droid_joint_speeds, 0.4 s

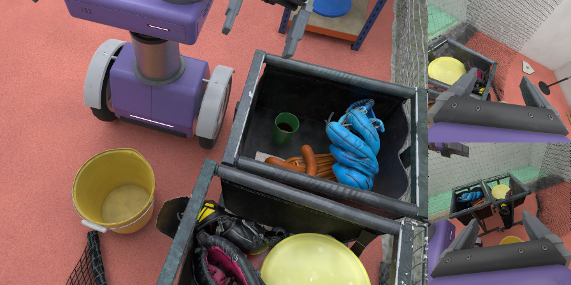R joints 2 8 -12 128 62 56 47, 396 -86 920, 27 86 -42, 96 -29 3, 94. L joints 34 -18 -7 134 80 31 78, 389 375 981, 90 -6 -43, 7 -96 28, 94. Torso joints 42. Camera 796 402 1361, -47 -10 -88, -27 96 4

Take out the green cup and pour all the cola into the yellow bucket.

[0.00, -0.01, 0.00, -0.01, -0.01, 0.00, 0.02, 0.00, 0.00, -0.01, 0.01, -0.01, -0.02, 0.00, 0.03, 0.00, -0.029]
